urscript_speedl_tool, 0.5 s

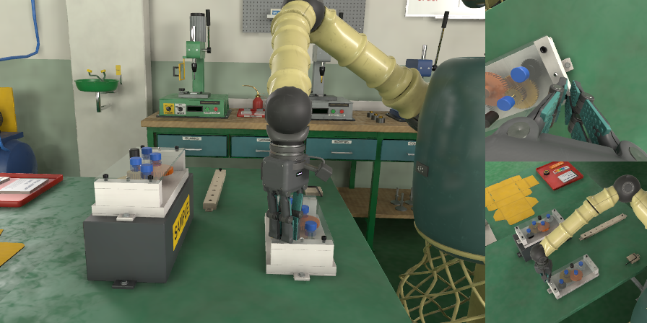R 85 329 764, 1 100 0, -65 0 -76, 9. Base. Camera 1271, 0 25 97, 100 -2 0

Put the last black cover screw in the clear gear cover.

speedl(in_tool([-0.001, 0.003, 0.000, 0.00, 0.00, 0.47]), a=5)
rq_move(201)
set_base([0.000, 0.000, 0.000])
